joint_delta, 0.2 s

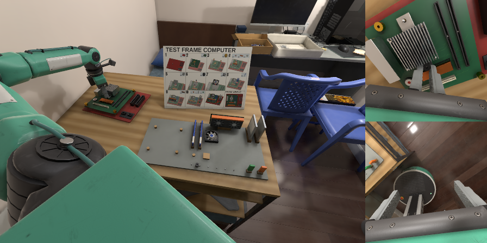R joints 113 56 -91 124 -69 98 -111, 441 -235 284, 0 0 -100, 0 -100 0, 110. L joints 57 98 -75 78 98 -74 -35, 369 797 57, 0 0 -100, -24 -97 0, 13. Torso joints 603. Base. Head 40 47. Camera 114 54 573, 52 44 -73, 64 -77 0

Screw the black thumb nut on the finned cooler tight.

L499500501503496500500497 B500500500
